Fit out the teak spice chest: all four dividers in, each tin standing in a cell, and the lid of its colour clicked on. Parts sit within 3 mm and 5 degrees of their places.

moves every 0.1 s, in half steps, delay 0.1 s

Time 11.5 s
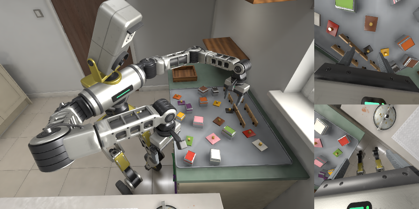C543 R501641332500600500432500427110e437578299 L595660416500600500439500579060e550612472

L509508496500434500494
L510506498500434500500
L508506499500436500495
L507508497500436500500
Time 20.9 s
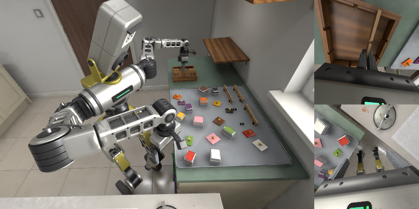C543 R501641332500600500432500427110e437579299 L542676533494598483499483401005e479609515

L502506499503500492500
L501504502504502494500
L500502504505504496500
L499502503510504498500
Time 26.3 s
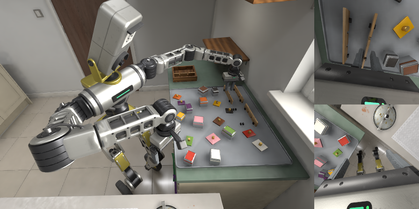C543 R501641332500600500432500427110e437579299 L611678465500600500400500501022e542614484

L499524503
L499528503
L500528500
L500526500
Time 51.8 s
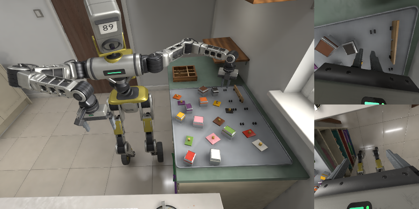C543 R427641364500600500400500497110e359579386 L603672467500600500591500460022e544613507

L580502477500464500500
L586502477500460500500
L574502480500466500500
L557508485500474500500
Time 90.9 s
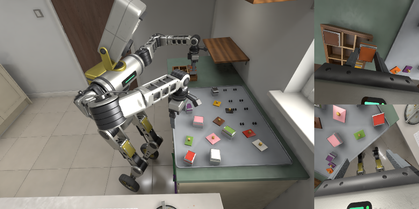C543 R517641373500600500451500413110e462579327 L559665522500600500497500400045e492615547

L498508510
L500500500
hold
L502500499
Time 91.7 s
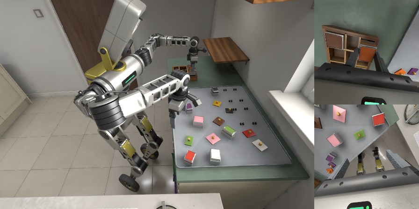C543 R517641373500600500451500413110e462579327 L559669525500600499496499400045e490615547

L500512500e502506499
Le500502500
hold
hold
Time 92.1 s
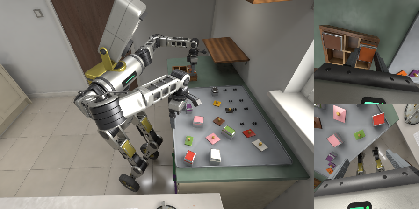C543 R517641373500600500451500413110e462579327 L559671525500600500496500400045e490616547

L498512501
L498524501
L498530501
L500528500
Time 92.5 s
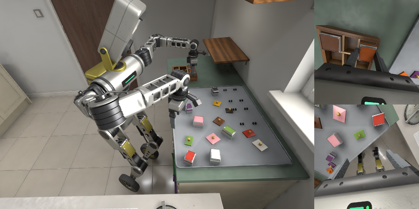C543 R517641373500600500451500413110e462579327 L559675525500600499496499400045e490616547

L500520500
L500512500
hold
L500502500
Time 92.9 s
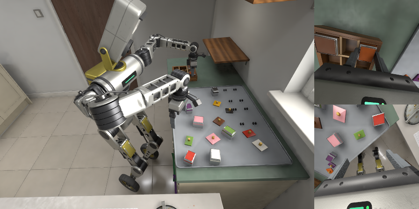C543 R517641373500600500451500413110e462579327 L559679525500600499496499400045e490615547

hold
hold
L500500500500500500514
L500500500500500500505
hold
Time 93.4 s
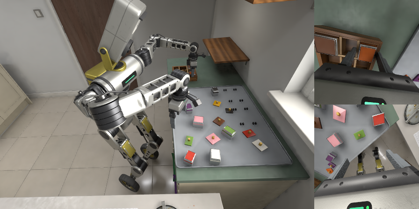C543 R517641373500600500451500413110e462579327 L559679525500600500496500400059e491615547

hold
L500486500
L500460500
L505452491e504508498
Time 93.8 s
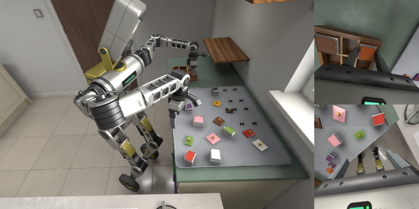C543 R517641373500600500451500413110e462579327 L559678525500600500496500400050e490615547

L512466477501498502500e522502495
L524484456501496502503e537494490
L535494436500496500500
L548498417499494498503
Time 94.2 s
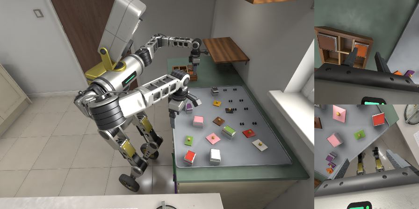C543 R517641373500600500451500413110e462579327 L562670518500600500498500400053e494615546

L556502400500492500500
L561502391500492500500
L563500386500492500500
L559500392500492500500
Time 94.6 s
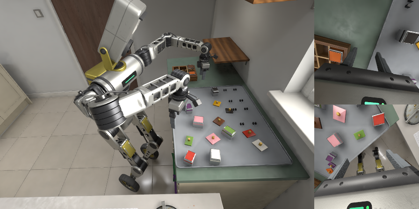C543 R517641373500600500451500413110e462579327 L575671497500600500503500400055e512612538

L553500404499494498500
L544502423499496498500e555488442
L533500441499496498500e542488452
L527500453e534490458
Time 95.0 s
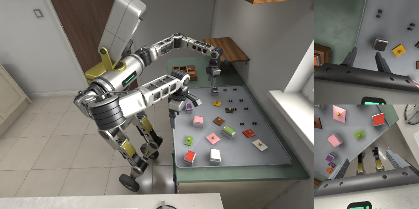C543 R517641373500600500451500413110e462579327 L585671478500600500508500400055e529609524

L524506456500498500500
L519506465500498500500
L510504482
L503500497
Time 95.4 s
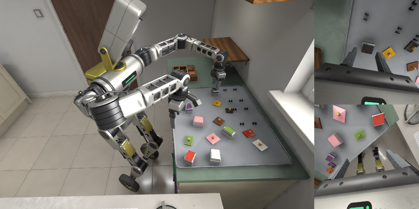C543 R517641373500600500451500413110e462579327 L590672470500600500509500400055e535608516

L500500500
hold
L500512500
L498530501
L499542503
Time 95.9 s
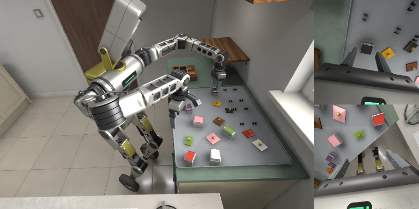C543 R517641373500600500451500413110e462579327 L590672469500600500509500400055e535608516

L500540500
L500528500
L500512500
hold
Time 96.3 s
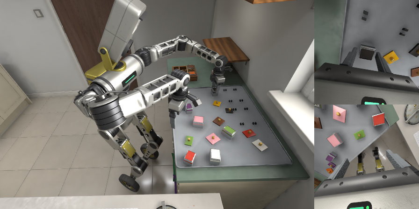C543 R517641373500600500451500413110e462579327 L590680470500600500509500400055e536610515

L500500500
L500500500499500498460
L500500500500500500460
L500500500500500500460
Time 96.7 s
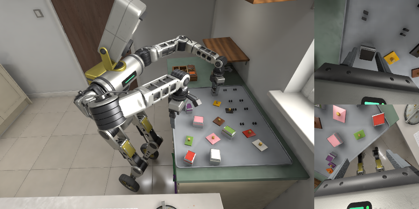C543 R517641373500600500451500413110e462579327 L590681470500600500509500400042e536610515

L500500500500500500490
L500500500498500501490
L500500500498500501490
hold
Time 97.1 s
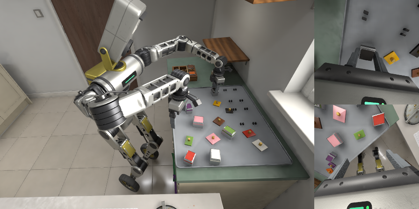C543 R517641373500600500451500413110e462579327 L590681470500600500509500400041e536610515

hold
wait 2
L500470500
L499438503
L492408510500494500500
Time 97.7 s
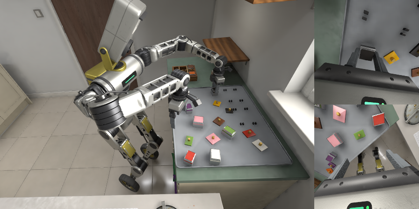C543 R517641373500600500451500413110e462579327 L590679470500600499509499400041e535610516

L480400520500488500500
L471424533500480500500
L462462543501474502500
L456488553501470502500
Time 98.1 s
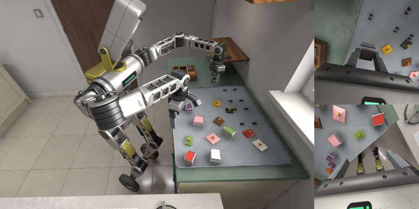C543 R517641373500600500451500413110e462579327 L586660474501600499518499402041e531606521

L450498560500466500500
L435500575500456500500
L420500591501446502500
L413500599501440502500
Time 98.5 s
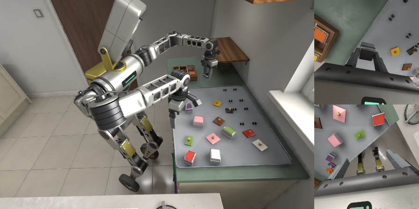C543 R517641373500600500451500413110e462579327 L575659487501600500543499410041e519609533

L412500601501438502500e389540555
L413500603501438502500
L412502601499440503500
L412504601499440503500e374504526
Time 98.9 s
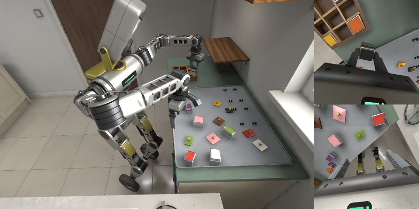C543 R517641373500600500451500413110e462578327 L556658508501600500578499437041e496617546

L416502595501444502500e378472518
L432498579503454501500e400472508
L448498561502464499500e429488499
L456510553500468500500e437498496
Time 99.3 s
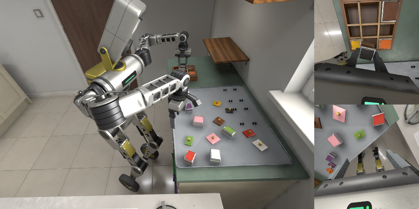C543 R517641373500600500451500413110e462579327 L540659526500600500595500470041e471615549

L457524550501470502500e442510493
L468538536500478500500
L483548521500488500500
L494532507
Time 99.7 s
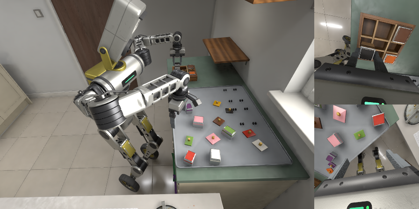C543 R517641373500600500451500413110e462578327 L530663538500600500600500494041e459616548

L498510501
L500500500
hold
hold
L501504497
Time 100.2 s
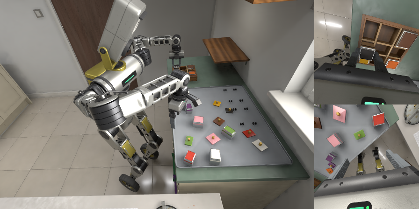C543 R517641373500600500451500413110e462579327 L529668539500600500600500496041e458617547

L503510497
L503516497
L500518500
L500510500
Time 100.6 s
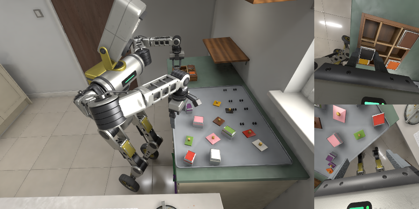C543 R517641373500600500451500413110e462578327 L530669538500600500600500496041e458617548

hold
hold
L500512500
L500524500
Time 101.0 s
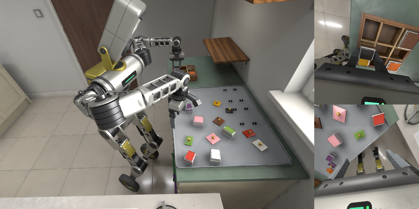C543 R517641373500600500451500413110e462578327 L530671538500600500600500496041e458617548

L500528500
L500526500
L500520500
L500514500
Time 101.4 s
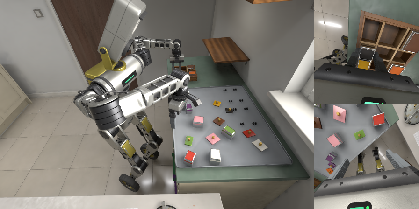C543 R517641373500600500451500413110e462578327 L530677538500600500600500496041e458617548

Le502508499
hold
hold
hold
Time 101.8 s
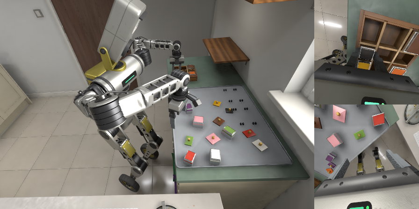C543 R517641373500600500451500413110e462579327 L530678538500600500600500496041e458618547

hold
L500500500502498499514
L500500500502498499505
L500500500500500500500
hold
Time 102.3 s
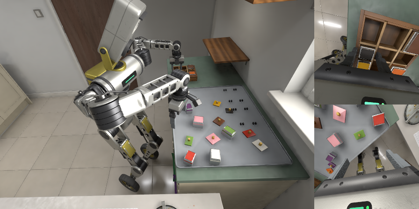C543 R517641373500600500451500413110e462579327 L530678538500600501600500497046e458618547

L500496500
L499474498
L500452496500502500500
L505456482500508500503
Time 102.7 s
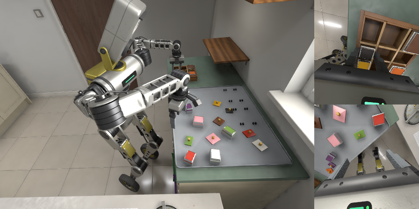C543 R517641373500600500451500413110e462579327 L530678538500600500600500496046e458618547

L512474464500516500505
L518490437501524502500e536502506
L523498415501532502504e553502507
L528502393500542500500e570500505
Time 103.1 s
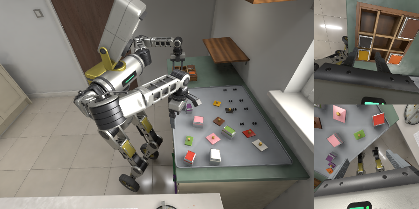C543 R517641373500600500451500413110e462579327 L532670531500600501599500485051e462616548

L528502378498548501503e589496502
L525500370498552501500e603494495
L522500369497552499503
L518502369497550499500
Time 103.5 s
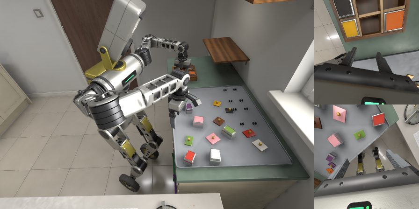C543 R517641373500600500451500413110e462578327 L537670509500600501591501457058e480616549

L513502369500550500500
L509502369500552500500
L506500368498550501500
L500500368498550501500
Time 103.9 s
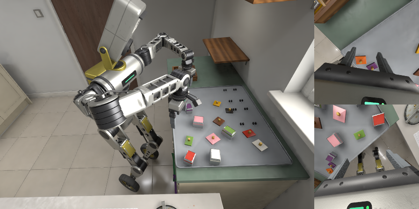C543 R517641373500600500451500413110e462578327 L541670481500600501568501427061e507612541

L496500370498550501503
L493502382497544499500
L492500399497536499500
L491500421498528501500
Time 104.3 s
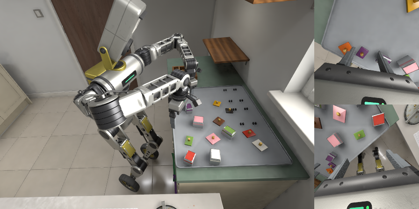C543 R517641373500600500451500413110e462578327 L541670453500600501537501407064e531609522

L492502438500524500500e535490442
L493504446499522498500
L492504449499518498500
L494504468498512501500
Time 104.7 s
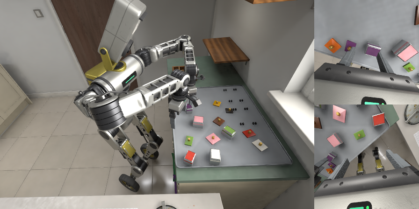C543 R517641373500600500451500413110e462579327 L539671436500600500515500401064e540608507

hold
hold
L500500500
L502504499
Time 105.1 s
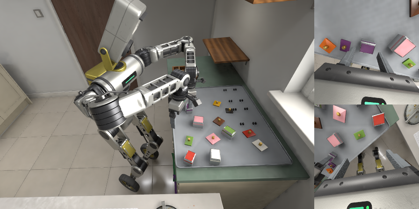C543 R517641373500600500451500413110e462579327 L538672432500600500509500400064e542608503

L504520498500498500500
L504538498502498499500
L502542499
L500536500
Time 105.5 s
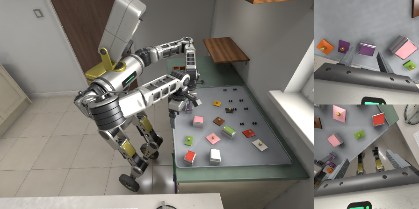C543 R517641373500600500451500413110e462579327 L538676431500600500510500401064e542610502

L500520500
hold
hold
L500500500500500500460
L500500500500500500460
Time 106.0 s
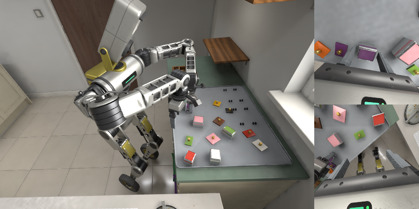C543 R517641373500600500451500413110e462579327 L539681431500600500510500401064e543612502

L500500500500500500460
L500500500500500500490
L500500500500500500490
L500500500500500500490
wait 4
L500470500
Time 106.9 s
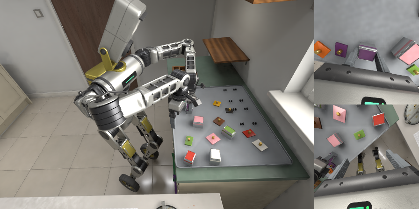C543 R517641373500600500451500413110e462579327 L539681431500600500510500401049e543612502

L502438504500498500500
L503408516500494500500
L505398531500488500500e482458537
L509426544500482500500
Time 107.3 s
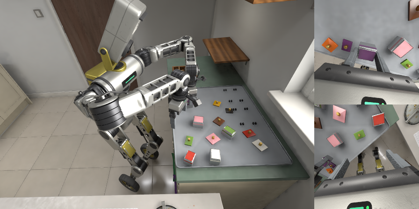C543 R517641373500600500451500413110e462579327 L539666433500600500513500401049e541608504

L512464556500478500500
L513490569501474502500
L516496579501470502500
L520498598500462500500
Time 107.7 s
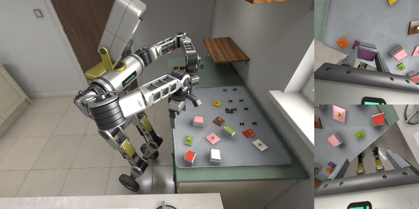C543 R517641373500600500451500413110e462579327 L542659446500600500530500405049e535605516

L526500620500454500500
L527500633500450500500
L526500635502448499500
L527500633502448499500
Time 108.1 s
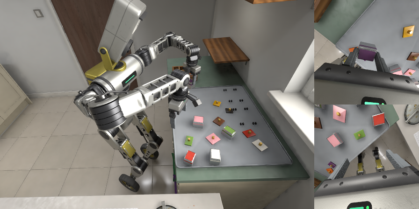C543 R517641373500600500451500413110e462579327 L547658472500600499561499420049e517610535

L527502633503448501500e412524544
L528502634503448501500e426524531
L529500632500450500500e437520522
L528498630500450500500e448510517
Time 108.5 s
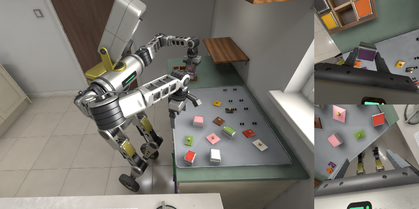C543 R517641373500600500451500413110e462579327 L552659501500600500586500449049e498615545

L526500626502452499500e465506509
L523500604502460499500e480504505
L518500580502470499500e492502501
L515510568502474499500e492502501
